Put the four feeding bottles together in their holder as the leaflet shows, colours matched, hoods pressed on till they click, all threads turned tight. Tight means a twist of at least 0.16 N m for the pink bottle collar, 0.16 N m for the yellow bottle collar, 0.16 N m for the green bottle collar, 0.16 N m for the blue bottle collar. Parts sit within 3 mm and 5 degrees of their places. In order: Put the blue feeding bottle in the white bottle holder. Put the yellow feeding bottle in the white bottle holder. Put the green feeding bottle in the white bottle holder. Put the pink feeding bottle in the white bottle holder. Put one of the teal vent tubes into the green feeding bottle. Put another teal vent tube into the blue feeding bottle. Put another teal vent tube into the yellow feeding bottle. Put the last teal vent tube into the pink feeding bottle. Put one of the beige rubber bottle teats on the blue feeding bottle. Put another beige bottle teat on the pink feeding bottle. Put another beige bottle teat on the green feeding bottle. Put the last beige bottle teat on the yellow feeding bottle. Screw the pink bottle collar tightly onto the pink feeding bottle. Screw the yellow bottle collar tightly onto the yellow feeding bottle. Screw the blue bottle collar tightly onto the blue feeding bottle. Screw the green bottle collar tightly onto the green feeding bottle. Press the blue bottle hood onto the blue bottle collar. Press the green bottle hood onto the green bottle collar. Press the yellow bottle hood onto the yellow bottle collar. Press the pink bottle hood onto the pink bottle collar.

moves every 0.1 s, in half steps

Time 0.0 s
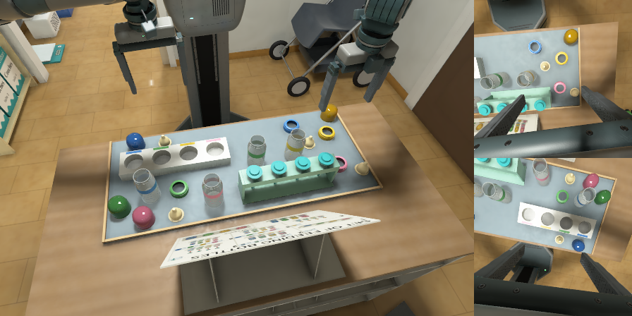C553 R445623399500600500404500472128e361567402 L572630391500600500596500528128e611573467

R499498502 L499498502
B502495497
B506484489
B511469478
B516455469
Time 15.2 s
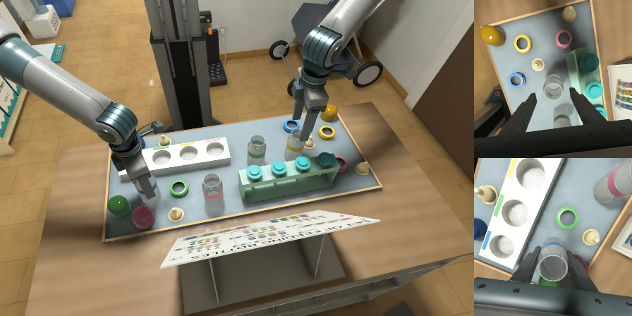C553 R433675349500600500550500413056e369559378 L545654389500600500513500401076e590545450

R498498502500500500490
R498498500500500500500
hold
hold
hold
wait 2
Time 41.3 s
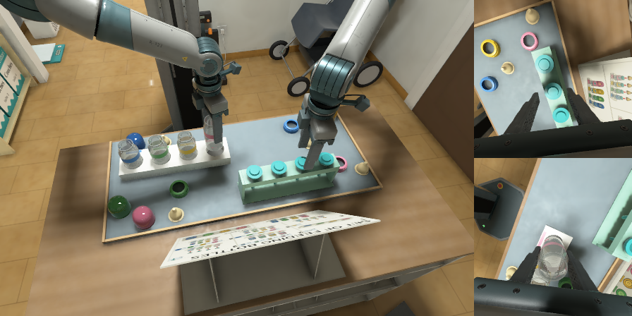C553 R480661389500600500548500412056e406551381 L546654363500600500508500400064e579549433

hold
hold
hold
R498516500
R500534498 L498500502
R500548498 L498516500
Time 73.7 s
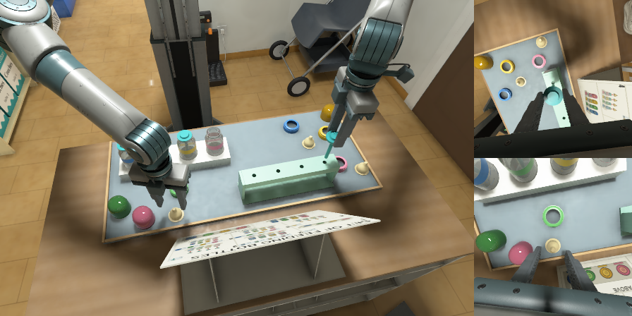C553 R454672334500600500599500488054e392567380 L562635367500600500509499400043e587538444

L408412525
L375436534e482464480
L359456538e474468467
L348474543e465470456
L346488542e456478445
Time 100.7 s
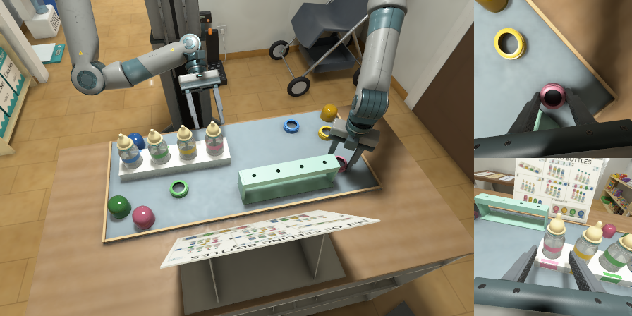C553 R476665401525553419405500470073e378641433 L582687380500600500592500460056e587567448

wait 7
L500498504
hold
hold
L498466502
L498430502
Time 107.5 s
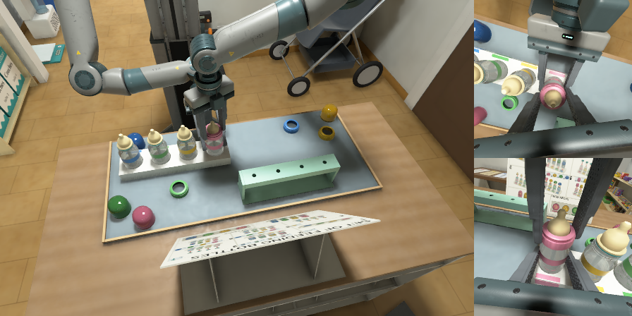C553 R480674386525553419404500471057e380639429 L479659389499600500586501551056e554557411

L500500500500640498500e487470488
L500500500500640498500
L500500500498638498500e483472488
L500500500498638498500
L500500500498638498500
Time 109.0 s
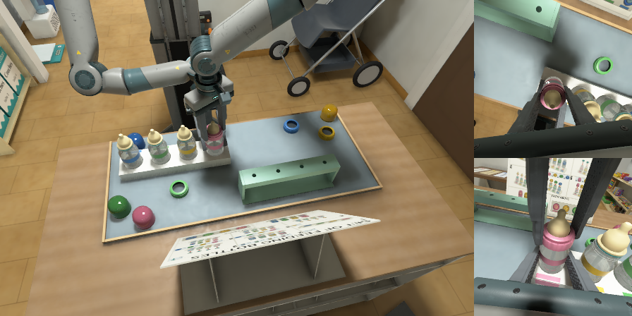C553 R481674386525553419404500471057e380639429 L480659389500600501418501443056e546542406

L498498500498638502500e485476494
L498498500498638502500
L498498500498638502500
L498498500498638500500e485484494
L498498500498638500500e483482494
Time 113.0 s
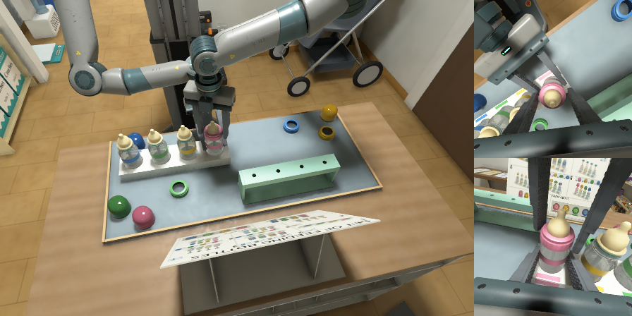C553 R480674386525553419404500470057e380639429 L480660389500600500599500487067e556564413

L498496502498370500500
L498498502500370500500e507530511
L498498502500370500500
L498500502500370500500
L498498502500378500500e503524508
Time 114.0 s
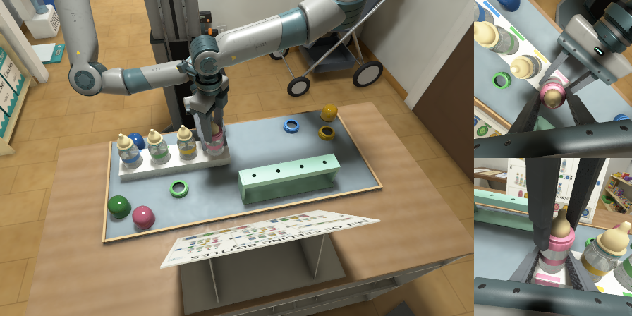C553 R480674386525553419404500470057e380639429 L480659389500600500543500590056e557571416

L496498502498500500460
L498498502498500500490
L498498502498500500490
L498498502500500500490
hold
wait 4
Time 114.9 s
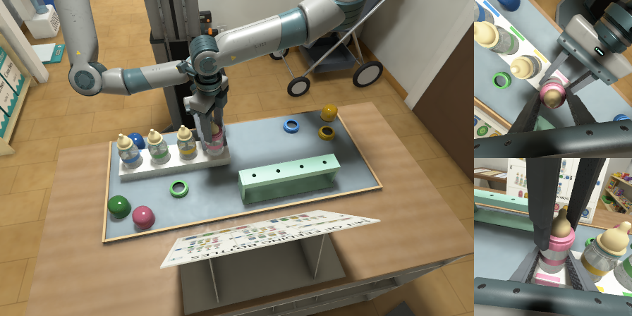C553 R480674386525553419404500470057e380639429 L480659389500600500543500590056e557571416

L498498502500546500500
L498500502500592500500
L498500502500630500500e495474489
L498500502500638500500
L498500502500640500500e490464485
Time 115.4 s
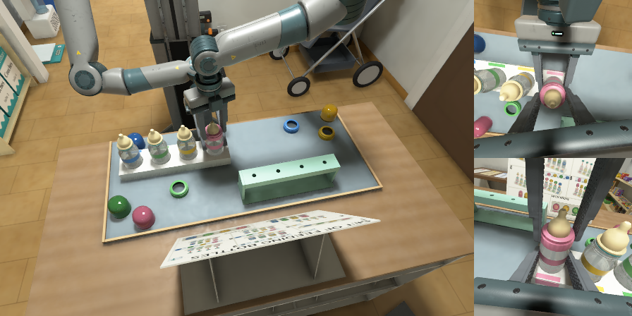C553 R480674386525553419404500471057e380639429 L480659389500600500592500539056e557568415

L498500502500640500500
L498500502500640498500
L500500502498640498500
L500500502498640498500e487470486
L500500502498640500500
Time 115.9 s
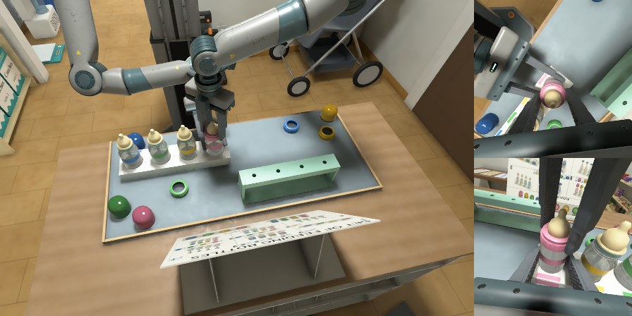C553 R481674387525553419405500470057e380639429 L479660389499600500580501441056e555562412

L500500500498640498500
L500498500498640498500e484470486
L500498500498640498500
L500498500498640498500
L500500500498640500500e483472488
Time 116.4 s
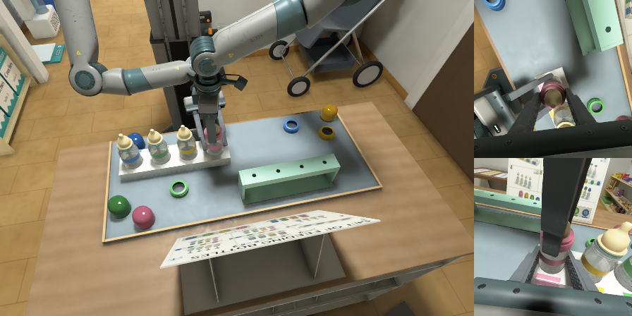C553 R481674386525553419405500470057e380639429 L479660389500600501490501401056e553555410

L500498500498640500500
L500498500498640500500
L500500498496642500500
L500498498496642500500e485472490
L500498498498640500500
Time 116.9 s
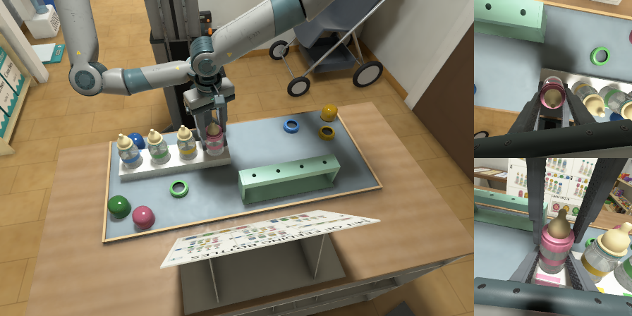C553 R481674386525553419405499470057e380639429 L479660389500600501409500459056e550550408

L500498498498640500500
L498498498498640500500
L498500498498640502500e485476492
L498500500498634502500
L498500500498598500500
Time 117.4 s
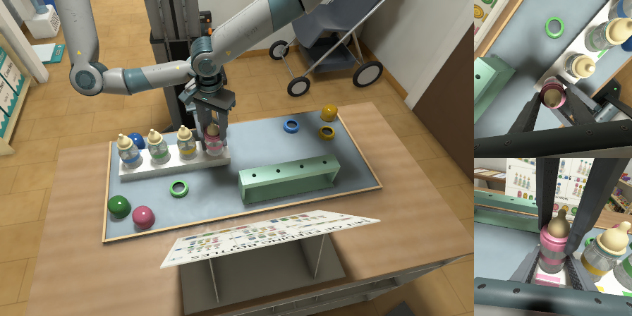C553 R480674386524553419404500472057e380639429 L480660389500600500416500554056e547544406

hold
L496498502500520500500
hold
hold
hold
R500498504500496500517 L498498502500502500514
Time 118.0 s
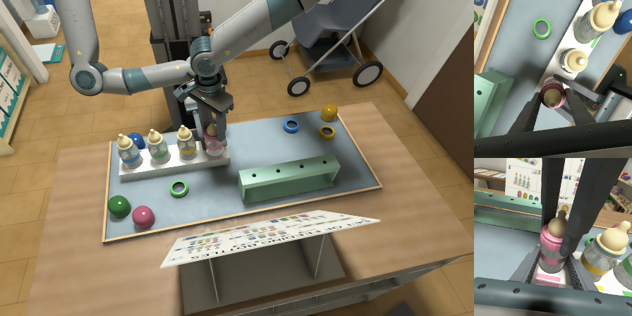C553 R480674386524553419404500472057e380639429 L480660389500600500424500565056e546543406

hold
hold
R498498500
hold
hold
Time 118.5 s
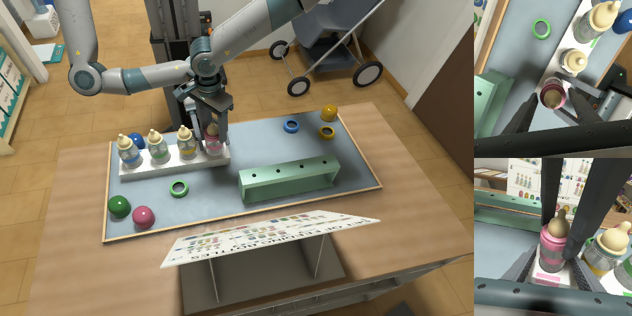C553 R480674387526553419405500470074e379639429 L480660389500600500424500565070e546543406

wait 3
L498500502
hold
hold
R490480531 L500464504
R481460558e494508513 L502428504
R474446582e494512519 L515394506498490500500
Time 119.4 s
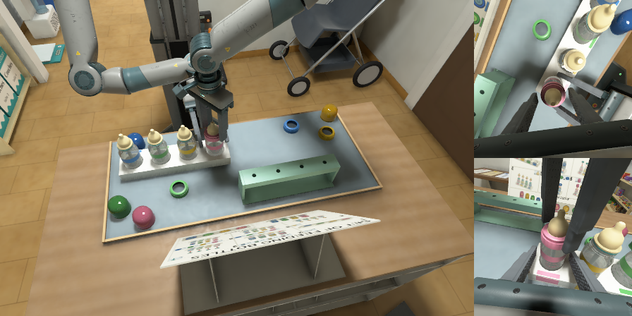C553 R479672390526553419405500470074e379640430 L480656388500600500424500565070e547540407

R473440579e498510518 L537390514500474500500
R471430555e499504506 L574410523500450500500
R469418525e495494489 L609438531502428500500e615484586
R448420498e471486474 L633472536500414500500e629514602
R423436485e441480473 L644498539500406500500e628528612
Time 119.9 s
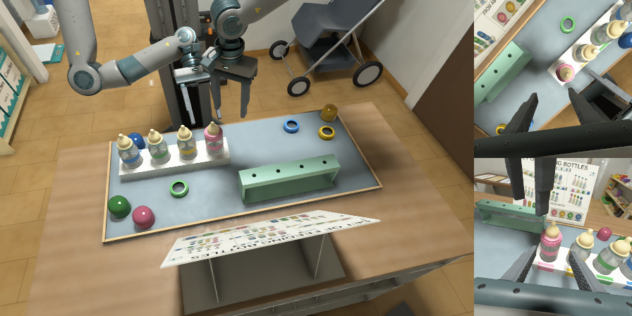C553 R473657400526553419405501470074e377640430 L496639393500600500406500533070e566531421

R404478481e409482483 L644516541500404500500e619548619
R400520480e394484498 L642526541502404500506e608556623
R421556487498502500500e408492511 L638536540502406498500
R451570492e436498517 L640542539500406498500
R476554497 L640550539500406498500
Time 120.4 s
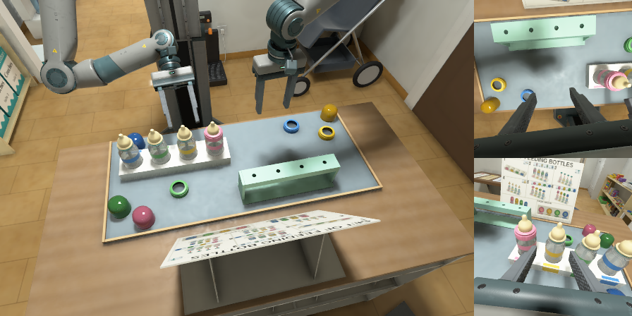C553 R456661397525553419405500470074e358638430 L527645401499600500407500464076e589540447

R490530499e487500507 L640554539500408498500e560554622
Re496500502 L640558541500408498500
L638562540500410498500
L634566538500410498500
L631572536500412498500
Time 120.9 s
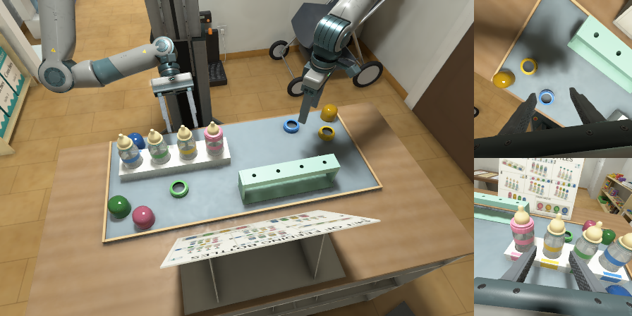C553 R455665396525553419404500470074e356638431 L557658409499600500451500413076e599550471

R498498502 L621578532498418498500
L609582531498428498500
L576576523498450498500e501522510
L543566513500472498500e496516485
L514542504
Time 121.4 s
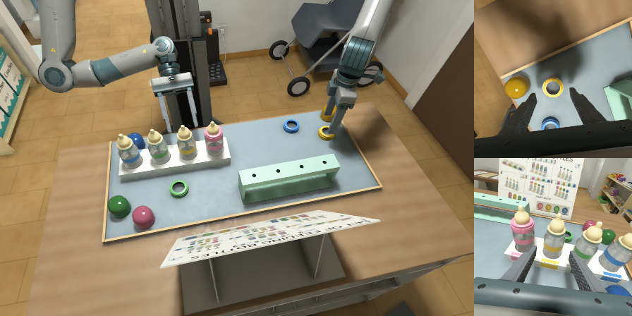C553 R455664397525553419404500470074e356638431 L578675415499600500497500400076e601555478

hold
hold
L498498504498500500500
hold
hold
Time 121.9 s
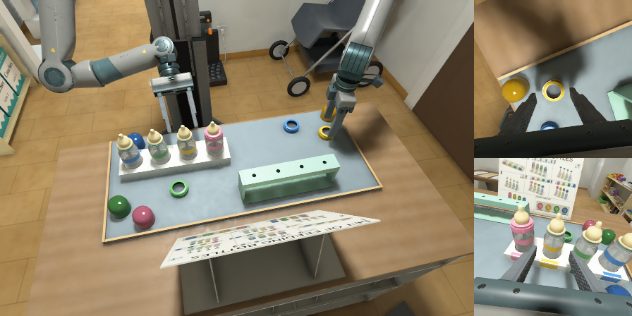C553 R455664396525553419404500470074e356638431 L579677415500600500498500400076e600556477

L498520500
L498542498
L498554498
L498546498e490534479
L500528500
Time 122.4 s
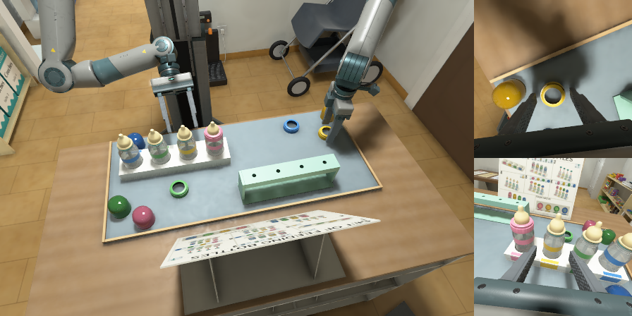C553 R455665396525553419404500470074e356638431 L579685414500600500498500400076e599560473

L498512502
hold
L498498502500500500460
L498496502500500500460
L498498502500500500460
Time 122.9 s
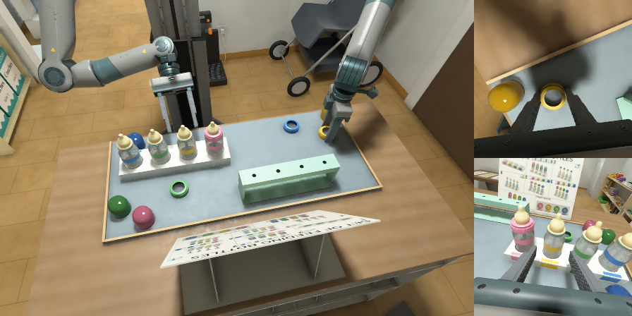C553 R455664397525553419404500470074e356638431 L579687414500600500498500400056e599561473

L498496502500500498490
L498498502500500498490
L498496502500500500490
hold
hold
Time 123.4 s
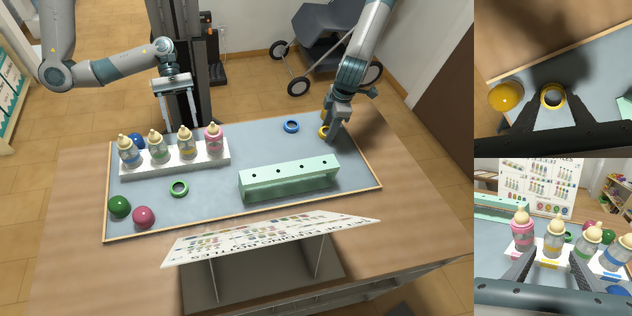C553 R455664396525553419404500470074e356638431 L579687414500600500498500400056e599561473

hold
L498498502
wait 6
L488464499500494500500
L474428495500486500500
L443396487500466500500
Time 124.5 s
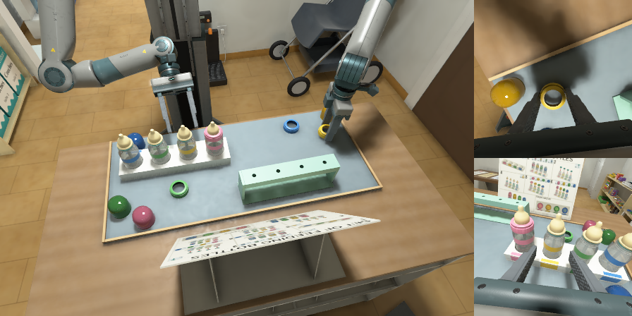C553 R455665396525553419404500470074e356638431 L577683414500600500501500400056e599560475

L414388482500448500500
L386394475500432500500
L373404471500422500500e488484450
L363418468502416500500e480486427
L361428468502414500500e472492412
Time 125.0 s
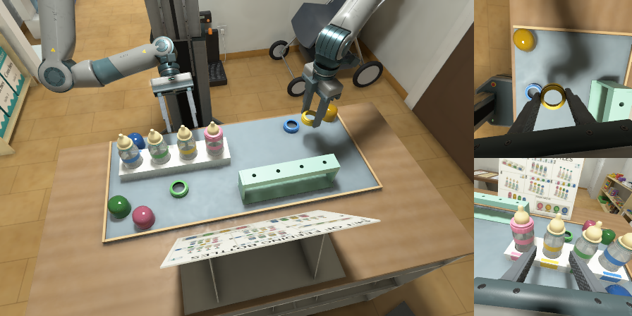C553 R455665396525553419404500470074e356638431 L555661408500600499547499412056e599555471

L357436467502412500500e465494401
L355442469502410500500e458496394
L355446467500410502500e447502389
L355450467500410502500e441502388
L353454467500408500500e429506383
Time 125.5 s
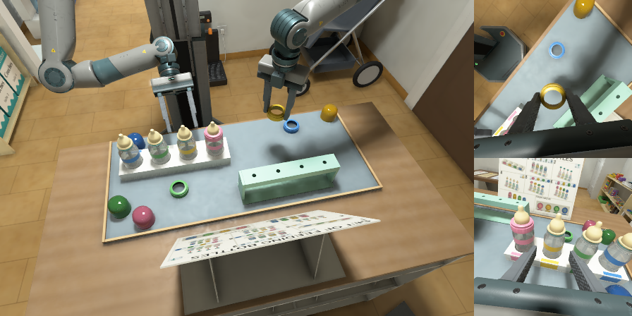C553 R455665396525553419404500470074e356638431 L525649401500600500591500459056e589554448

L351458466500408500500e421504382
L351462466500406500500e411504383
L351464466500408502500
L351468466500406502500
L351470466498406502500
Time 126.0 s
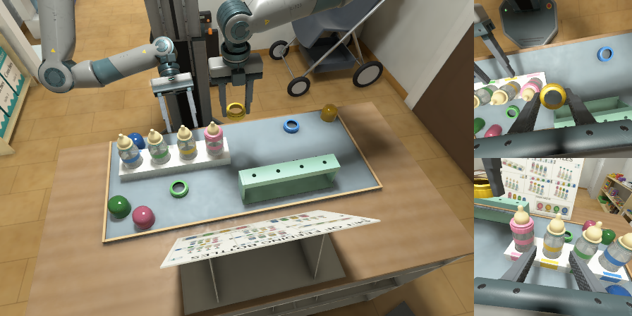C553 R455665396525553419404500471074e356638431 L494641393500600500597500526056e570556424

L349476466498406500500e377512403
L351478466498408500500e375512413
L361486468500416500500e380512425
L382496474500426502500e394514443
L419514482498448502500e426522465
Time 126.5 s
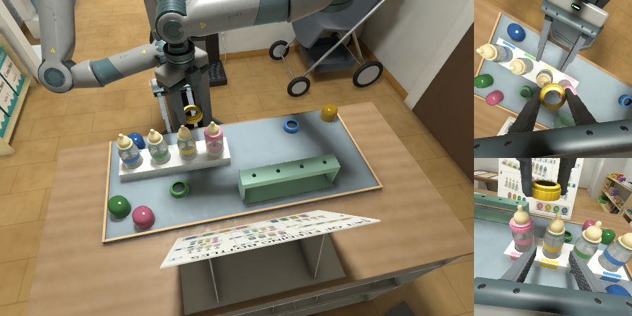C553 R454665396525553419404500471074e356638431 L463638386501600501561499579056e544558406

L457528491498472502500
L486526498
L498516502
hold
hold
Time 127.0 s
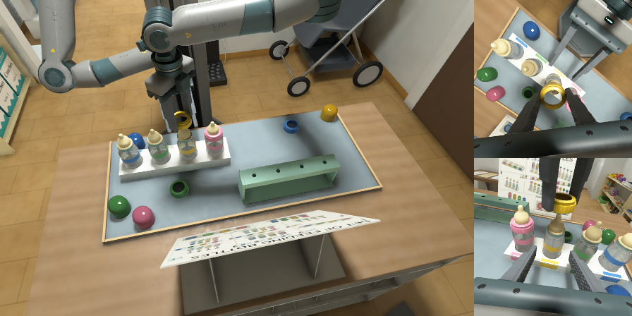C553 R455664396525553419404500470074e356638431 L458642384500600500551500586056e539562404

hold
L500522502
R500500498 L502548504500496500500
R507514479 L502568504500486500500
R513528457 L502570502498474500500
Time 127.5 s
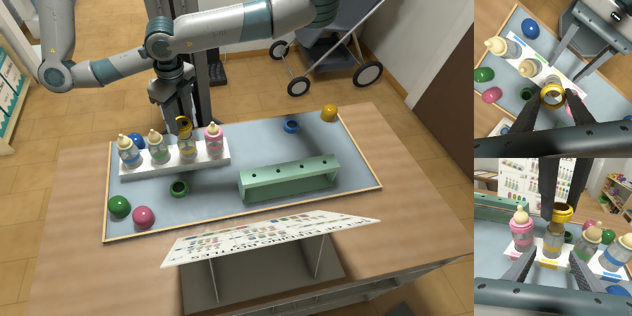C553 R455665396525553419404500470074e356638431 L458648384500600500549500587056e539566404

R519540438e507488477 L500556502498464500500
R520544434e511486473 L500540502498460500500
R517536444 L500526502500460500500
R513528459 L500520502500462500500e498516504
R507514479 L500512502500474500500
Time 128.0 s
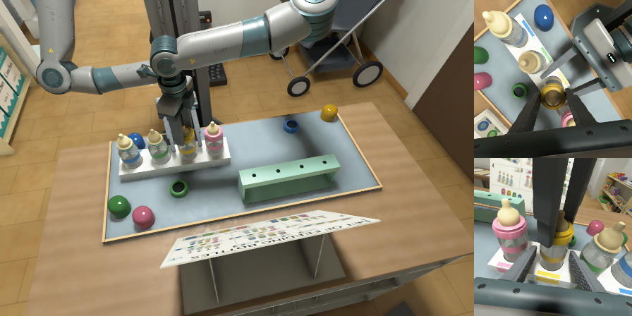C553 R458673383525553419404500471074e358636427 L458658384500600500523500597056e538574406

hold
hold
R500498502500500500480
hold
hold
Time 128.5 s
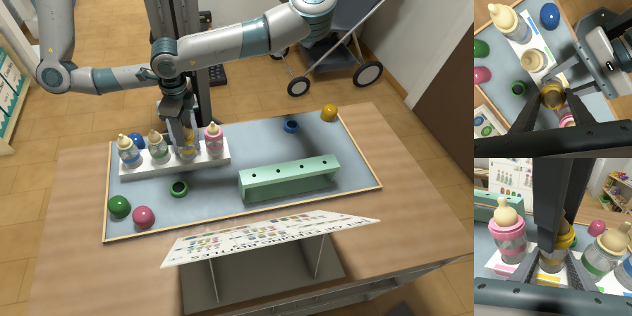C553 R459674382525553419404500471057e358635427 L458659384500600500517500599056e538574406

L500500504
hold
hold
L500500504500544500500
L500500504500590500500
L500500504500626500500e493470489
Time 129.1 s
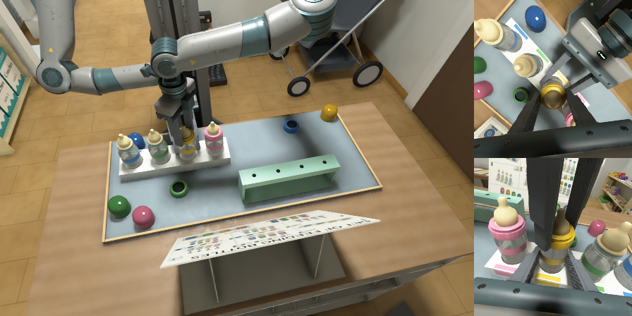C553 R459674382525553419404500471057e358636427 L458659384500600499546501589056e538573405

L500500502502636500500
L500500502502638498500
L500500502502638498500
L500500502500638500500e493472491
L502500502500638500500
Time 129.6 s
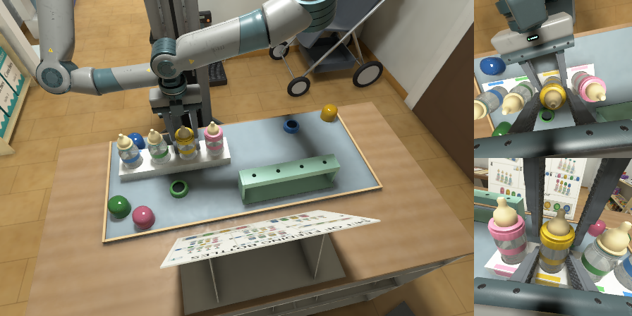C553 R459674382525553419404501471057e358636427 L458659384500600500600500508056e537567403

R500498500 L502500502500638500500
L500500502500638498500e489472491
L500500502500638498500
L500500502500638498500
L500500504500638498500e489476493
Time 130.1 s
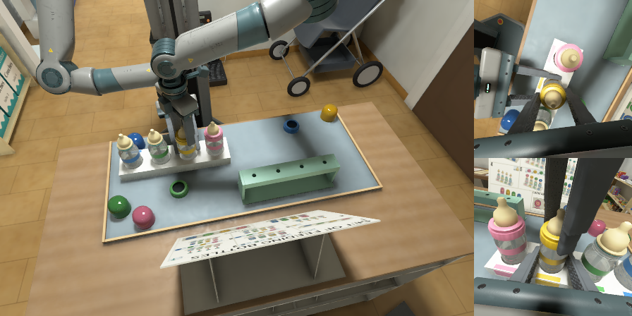C553 R459674382525553419404501471057e358636427 L458659384500600500559500419056e535561402

L500498504500638500500
L500498504500638500500e487474492
L500500502500638498500
L500500502500638498500
L500498502502638498500e485478492
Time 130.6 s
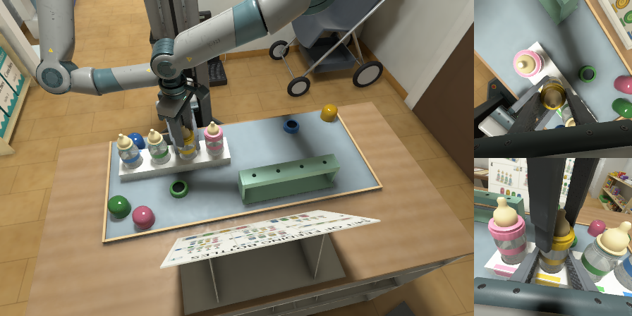C553 R459674382525553419404501471057e358636427 L458659384500600499461499408056e533555400

L500498504500638500500
L500498504500638500500
L500498504500638500500e485478494
L500498504500638498500
L500498504500638498500
